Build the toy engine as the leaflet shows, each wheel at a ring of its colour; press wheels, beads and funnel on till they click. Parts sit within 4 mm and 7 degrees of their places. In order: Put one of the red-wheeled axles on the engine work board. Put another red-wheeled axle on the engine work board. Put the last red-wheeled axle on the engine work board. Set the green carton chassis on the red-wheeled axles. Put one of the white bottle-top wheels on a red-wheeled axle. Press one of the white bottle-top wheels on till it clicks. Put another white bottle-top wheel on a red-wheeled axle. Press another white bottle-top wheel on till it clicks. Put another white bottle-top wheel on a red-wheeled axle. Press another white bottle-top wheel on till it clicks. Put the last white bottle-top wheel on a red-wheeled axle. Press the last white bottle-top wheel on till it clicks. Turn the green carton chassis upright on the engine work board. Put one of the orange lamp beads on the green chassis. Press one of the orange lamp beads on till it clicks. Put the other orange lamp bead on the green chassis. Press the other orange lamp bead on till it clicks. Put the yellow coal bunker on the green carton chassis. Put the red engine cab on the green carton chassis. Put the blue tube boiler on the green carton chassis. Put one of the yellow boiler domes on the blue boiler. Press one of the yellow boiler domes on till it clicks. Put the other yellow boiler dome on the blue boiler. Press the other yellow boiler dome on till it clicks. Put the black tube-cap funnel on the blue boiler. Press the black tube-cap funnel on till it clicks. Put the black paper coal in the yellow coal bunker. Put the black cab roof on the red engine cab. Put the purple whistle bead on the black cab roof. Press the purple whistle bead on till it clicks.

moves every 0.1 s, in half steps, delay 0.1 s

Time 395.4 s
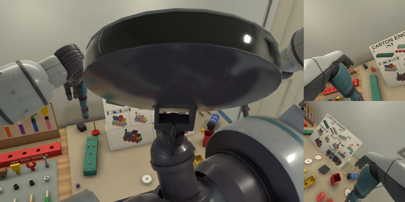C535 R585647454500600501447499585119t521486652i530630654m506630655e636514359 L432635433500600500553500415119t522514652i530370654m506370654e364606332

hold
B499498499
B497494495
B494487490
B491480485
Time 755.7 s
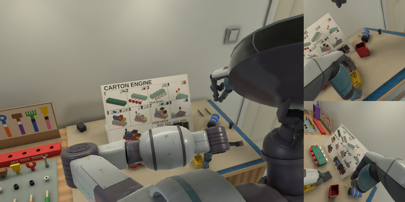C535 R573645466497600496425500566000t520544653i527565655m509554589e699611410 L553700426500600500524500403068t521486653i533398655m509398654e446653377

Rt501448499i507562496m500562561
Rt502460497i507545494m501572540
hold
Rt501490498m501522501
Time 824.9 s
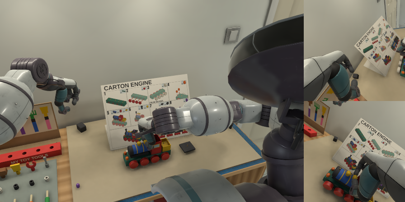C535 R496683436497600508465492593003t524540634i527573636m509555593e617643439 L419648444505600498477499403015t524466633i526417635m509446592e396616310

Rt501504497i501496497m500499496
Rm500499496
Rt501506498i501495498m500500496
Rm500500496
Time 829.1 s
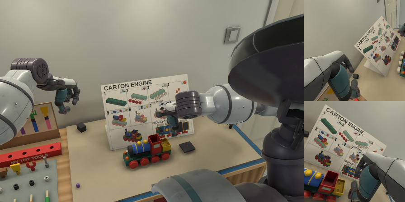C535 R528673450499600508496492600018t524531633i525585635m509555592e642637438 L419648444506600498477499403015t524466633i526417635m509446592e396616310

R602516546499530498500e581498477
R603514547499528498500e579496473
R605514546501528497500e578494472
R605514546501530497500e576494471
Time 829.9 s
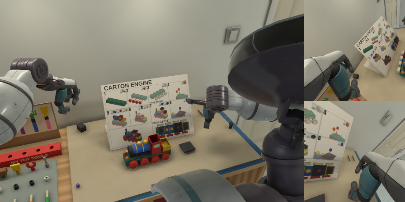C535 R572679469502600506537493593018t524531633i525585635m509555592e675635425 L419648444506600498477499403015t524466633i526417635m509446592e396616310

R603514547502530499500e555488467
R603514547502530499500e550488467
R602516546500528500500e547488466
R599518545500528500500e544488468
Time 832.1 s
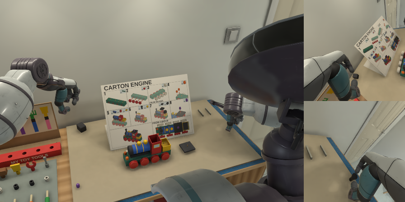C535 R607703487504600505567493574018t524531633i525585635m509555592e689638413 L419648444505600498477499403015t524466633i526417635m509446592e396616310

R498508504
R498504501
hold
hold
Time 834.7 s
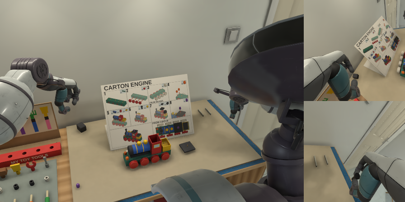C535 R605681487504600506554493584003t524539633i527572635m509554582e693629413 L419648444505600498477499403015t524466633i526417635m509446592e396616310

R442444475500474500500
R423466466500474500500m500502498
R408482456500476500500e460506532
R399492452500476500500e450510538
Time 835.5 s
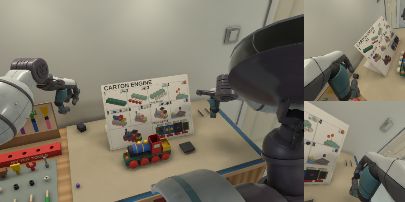C535 R569669471501600507520493598004t524539633i527572635m509556578e679629424 L419648444505600498477499403015t524466633i526417635m509446592e396616310

R395496449500474500500e427512537
R395496449501476502500e424508536
R395496449501476502500
R396496451500474500500
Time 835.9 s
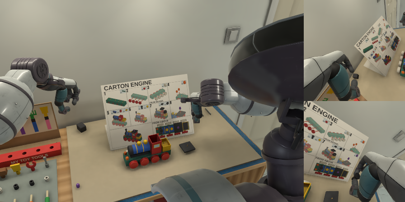C535 R544669459500600508499492600004t524539633i527572635m509556578e659632434 L419648444505600498477499403015t524466633i526417635m509446592e396616310

R394494452498474501500e415510528
R396494451498474501500e415504525
R396494451501474502500e413504522
R395496449501474502500e411504518
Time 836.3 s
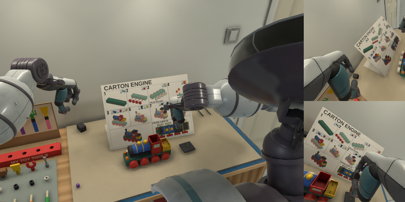C535 R525667450499600507482493598004t524539633i527572635m509556578e645634438 L419648444505600498477499403015t524466633i526417635m509446592e396616310

R395496449499474503500e409504515
R396494451498474501500e410502512
R396496451500476500500e411502509
R402500452501474502500e417500503
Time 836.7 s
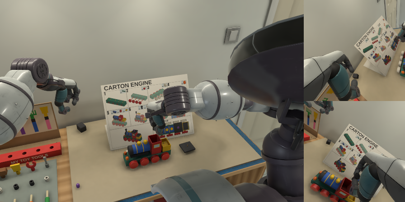C535 R502667439498600507464493593004t524539633i527572635m509556578e625634442 L419648444505600498477499403015t524466633i526417635m509446592e396617310

R411512456501474502500e431506500
R430524466499478503500e449514495
R448534474499482503500e468518493
R469538486499486503500
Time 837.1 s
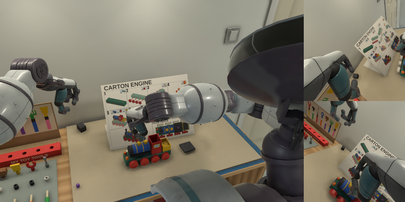C535 R484670431497600506449493586004t524539633i527572635m509556578e609635442 L419648444505600498477499403015t524466633i526417635m509446592e396616310

R484536493499490503500
R496528498
R502516499
hold
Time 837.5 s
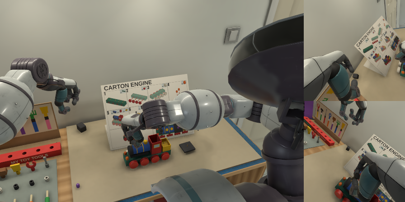C535 R481676429495600506444492583004t524539633i527572635m509556578e607639441 L419648444505600498477499403015t524466633i526417635m509446592e396616310

R501502502
hold
hold
hold
R498504504501500497500
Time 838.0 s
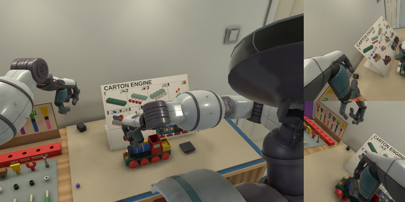C535 R481677429495600506444492583004t524539633i527572635m509556578e608639440 L419648444505600498477499403015t524466633i526417635m509446592e396616310

R496510509502500496500
R496512509502500496500
R497512506
R499506503502500499500
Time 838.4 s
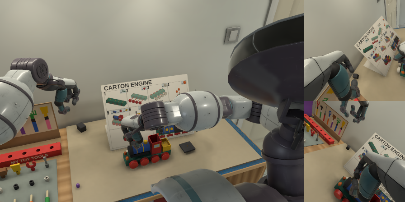C535 R481679431497600507444493583004t524539633i527572635m509556578e607639440 L419648444505600498477499403015t524466633i526417635m509446592e396616310

hold
R500500500
hold
hold
hold
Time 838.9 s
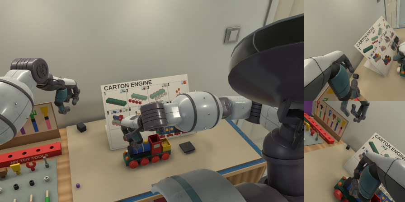C535 R481679431498600508444492583004t524539633i527572635m509556578e606640440 L419648444505600498477499403015t524466633i526417635m509446592e396616310

R500502500498500501500
R502504499
R503506501
R500506500
R500508500
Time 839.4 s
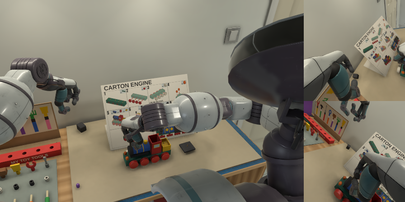C535 R481680431497600507444493583004t524539633i527572635m509556578e607640440 L419648444505600498477499403015t524466633i526417635m509446592e396616310

R500510500
hold
hold
hold
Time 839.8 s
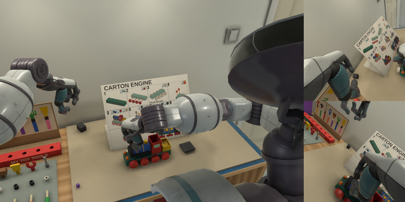C535 R481682431497600507444493583004t524539633i527572635m509556578e607641440 L419648444505600498477499403015t524466633i526417635m509446592e396616310

Rt501503499i501497499
Rt501500500i500499500
Rt500499500i500501500
hold
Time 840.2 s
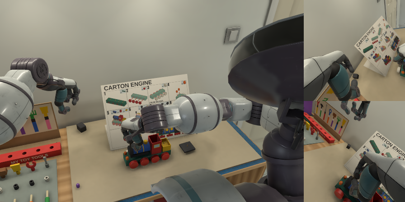C535 R481682431497600507444493583005t524538633i527572635m509556578e607641440 L419648444505600498477499403015t524466633i526417635m509446592e396616310

Rt500499500i500501500
Ri500501500
Rt500495500i499505500m500500501
Rt500492501i499510499m500499506
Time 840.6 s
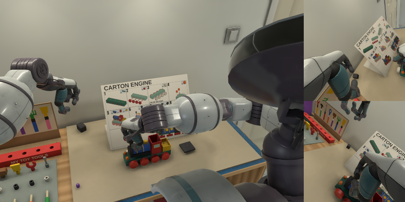C535 R481682431497600507444493583008t524537633i527574635m509556578e607641440 L419648444505600498477499403015t524466633i526417635m509446592e396616310

Rt500495500i499508499m500499507
Rt500499500i499504500m500500507
R500498500t500503500m499500507
R500494500t500503500m499500507
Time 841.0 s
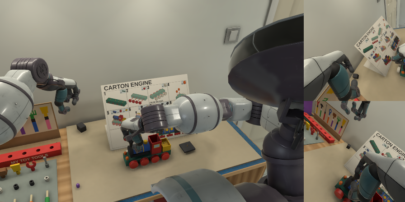C535 R481682431497600507444493583016t524532633i526582635m509555587e607641440 L419648444505600498477499403015t524466633i526417635m509446592e396616310

R499488498m500499506e498488505
R501482497
R501476497
R500470500
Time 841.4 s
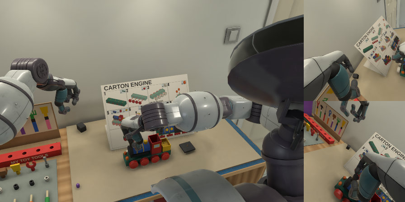C535 R481679431497600507444492583014t524534633i526582635m509554593e607640440 L419648444505600498477499403015t524466633i526417635m509446592e396617310

R500474500
R500486500
hold
hold
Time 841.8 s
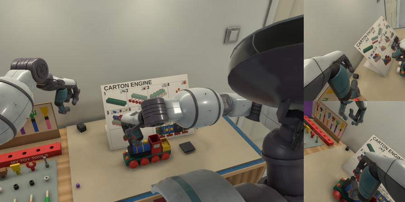C535 R481675431497600507444493583014t524534633i526582635m509554593e606638441 L419648444505600498477499403015t524466633i526417635m509446592e396616310

Rt500502500i500497500
Rt500504500i501495500
hold
Rt500503500i501495500
Rt500502500i500495500
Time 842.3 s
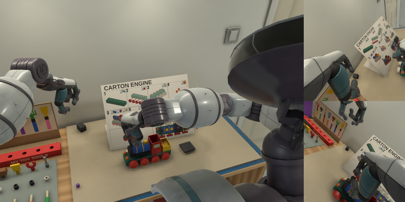C535 R481675431497600507444493583008t524538633i527577635m509554593e606638441 L419648444505600498477499403015t524466633i526417635m509446592e396616310

Ri500495500
Rt500502500i500495500
Rt500503500i501495500
Rt500504500i501495500
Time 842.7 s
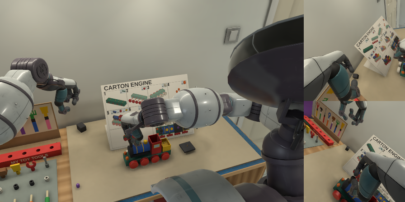C535 R481675431497600507444493583003t524540633i527572635m509554593e606638441 L419648444505600498477499403015t524466633i526417635m509446592e396616310

Rt500505500i501495500
Rt500505500i500496500
Rt500505500i500497500
Rt500505500
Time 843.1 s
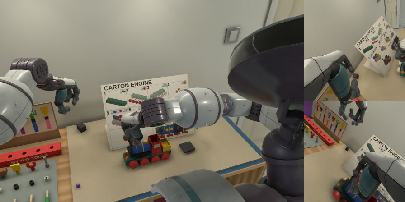C535 R481675431497600507444493583000t524546634i528566635m509554593e606638441 L419648444505600498477499403015t524466633i526417635m509446592e396616310

Rt500505500
R500504500t500501500
R503512501t500502499i500497499m500500498
R504518502t500502498m500500496
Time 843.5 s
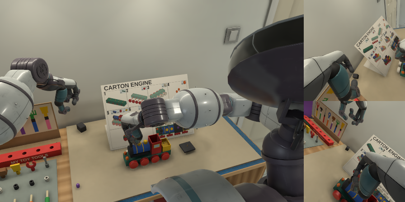C535 R481675431497600507444493583000t524548634i528566636m509554593e606638441 L419648444505600498477499403015t524466633i526417635m509446592e396616310

R503518501
R502522499t501507497i501493497m500500496
R500526500t502512494i502489494m500500496e503506498
R501530502t503514493i503487493m500500496
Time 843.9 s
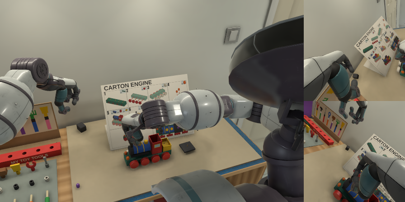C535 R481677431496600507444492583000t524549632i529564634m509555587e607639441 L419647443505600498477499403015t524466633i526417635m509446592e396616310

R501532502m500500496
R501534502m500500496
Rt503513494m500500496
R502526503m500500496
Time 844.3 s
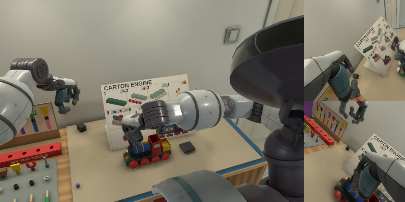C535 R481677431496600507444492582000t523550631i528563633m509555583e607639441 L419647443505600498477499403015t524466633i526417635m509446592e396616310

R502516503m500501497
R501504502
R501494502m500501499
R500490500
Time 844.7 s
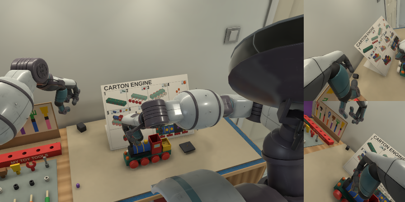C535 R481676431497600507444493583000t523549632i528563634m509556579e607639441 L419648444505600498477499403015t524466633i526417635m509446592e396616310

Rt503514493
R501496497
Ri502489493
Rt503513494i502490494
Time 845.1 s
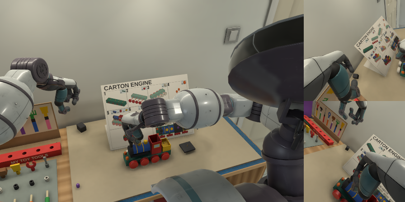C535 R481675431497600507444492583000t523550632i528563634m509556579e607638441 L419647444505600498477499403015t524466633i526417635m509446592e396616310

hold
Rt503512494m500500501
Rt502509495i501493496m500500499
Rt501505497i500497498m500501497
Rt501501498i500500499
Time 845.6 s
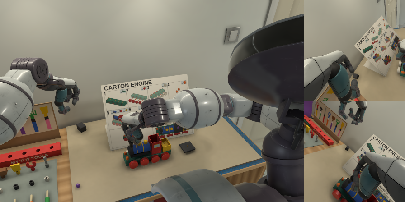C535 R481675431497600507444493583000t523550633i530563634m509556579e607638441 L419648444505600498477499403015t524466633i526417635m509446592e396616310

Rt500499499i499502500m500500499
Rm500499504
Rt500498500i500503501m500498505
Rt500493501i499509501m500499507
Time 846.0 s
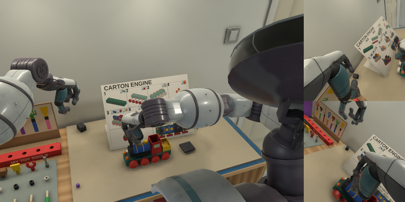C535 R481675431497600507444493583000t523548632i529565635m509556577e607638441 L419648444505600498477499403015t524466633i526417635m509446592e396616310

Rt500487502i498516501m500501509
Rt500486501i497516500m499501509
Ri498510500m499500507
Rt501496500m500499505
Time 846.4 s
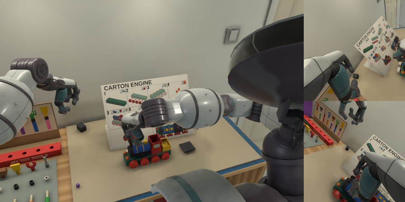C535 R481675431497600507444493583010t523537634i527580636m509556588e607638441 L419648444505600498477499403015t524466633i526417635m509446592e396616310

hold
Ri500499500
R500502500
R497504499t500501500
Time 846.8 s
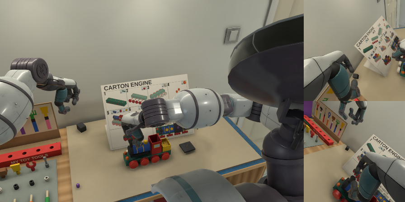C535 R481675431497600507444493583015t524533634i526583635m509555593e607638441 L419648444505600498477499403015t524466633i526417635m509446592e396616310

R497510499
R497520499e502504499
R500528500e506508499
R501530502e505512497
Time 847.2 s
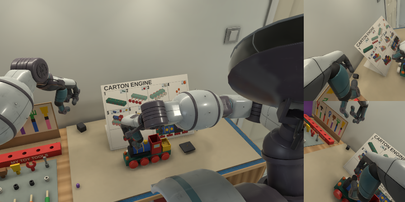C535 R481678431497600507444493583014t524534634i526583635m509555593e607639441 L419648444505600498477499403015t524466633i526417635m509446592e396616310

R502524499
R500510500
hold
R500500500
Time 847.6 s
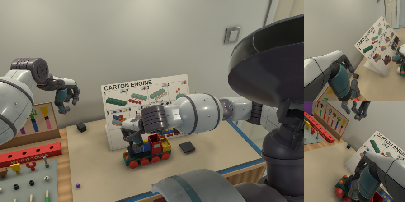C535 R481682431497600507444493583014t524534634i526583635m509555593e607641440 L419648444505600498477499403015t524466633i526417635m509446592e396616310

hold
Rt500503500i500496500
Rt500504500i500495500
Ri500495500
Rt500503500i501495500
Ri501495500
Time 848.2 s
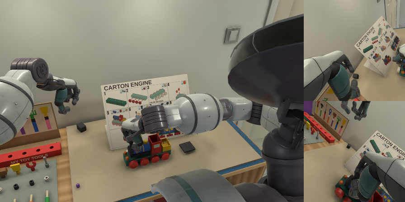C535 R481682431497600507444493583008t524537634i526578635m509555593e607641440 L419648444505600498477499403015t524466633i526417635m509446592e396616310

Rt500502500i501495500
Rt500503500i501495500
Rt500500499i500499499
Rt500502498i500497498m500500498
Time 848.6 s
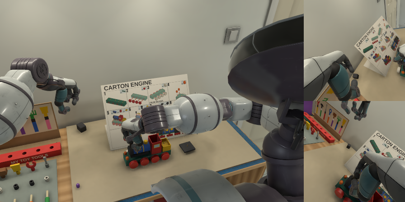C535 R481682431497600507444493583004t524539634i527573636m509555593e607641440 L419648444505600498477499403015t524466633i526417635m509446592e396616310

Rt501505497i501495497m500499496
Rt501506497
Rt501507497i501493497m500500496
Rm500500496
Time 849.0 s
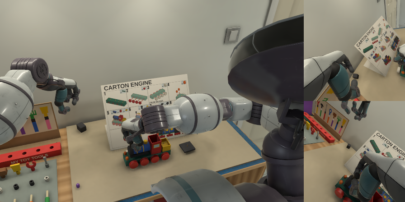C535 R481682431497600507444493583003t524540633i527572635m509554589e607641440 L419648444505600498477499403015t524466633i526417635m509446592e396616310

Rm500500496
R500498500i501494498m500500496
R500494500m500500496
R500492500
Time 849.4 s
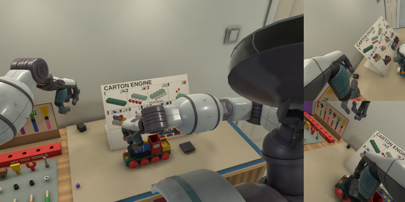C535 R481682431497600507444493583003t524540632i527572635m509554585e607641440 L419648444505600498477499403015t524466633i526417635m509446592e396616310

Rm500500496
hold
hold
R500504500i501494497m500502499
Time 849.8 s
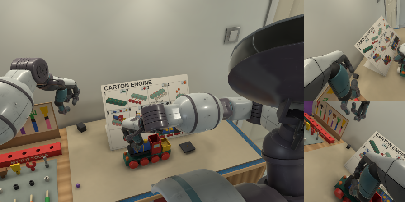C535 R481681431497600507444492583003t524540632i527572635m509554580e607640440 L419648444505600498477499403015t524466633i526417635m509446592e396616310

R500508500
hold
hold
hold
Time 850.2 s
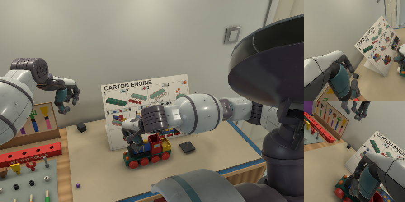C535 R481682431497600507444493583003t524540632i527572635m509556579e607641440 L419648444505600498477499403015t524466633i526417635m509446592e396616310

Lt500501502i499499503
Lt501508510i498489512
Lt501521519i496472519
Lt501534518i497461514
Lt498537509i499468505
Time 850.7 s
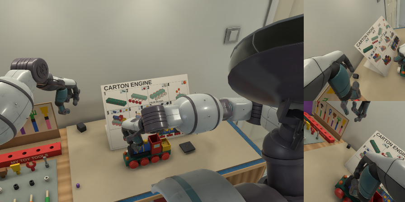C535 R481682431497600507444493583004t524540632i527572635m509556579e607641440 L419648444505600498477499403039t525480648i522397652m509446592e396616310

Li500485500
Lt497512499i500493499
Lt498506498
Lt499503499
